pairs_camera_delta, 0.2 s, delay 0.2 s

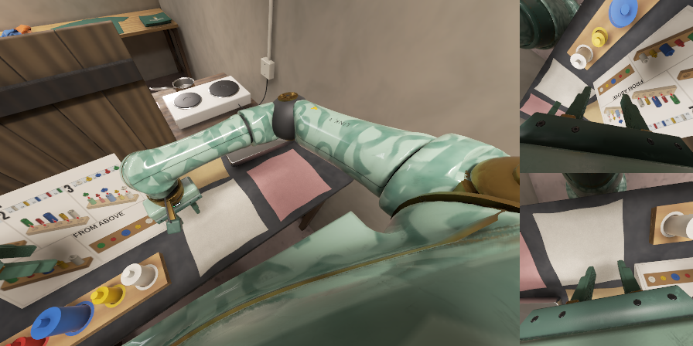R -202 117 485, -1 58 82, -77 51 -37, 40. L -431 164 332, 10 36 93, -92 -32 22, 54. Base. Head -28 55. Camera 628, 0 -57 -82

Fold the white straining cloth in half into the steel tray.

R: position x=+0 y=+0 z=-1 rotation rx=+0.1 ry=+0.0 rz=+0.0 | L: position x=+1 y=+0 z=-1 rotation rx=+0.1 ry=-0.1 rz=+0.0 | base forward=+8 left=-59 turn_left=-9.8
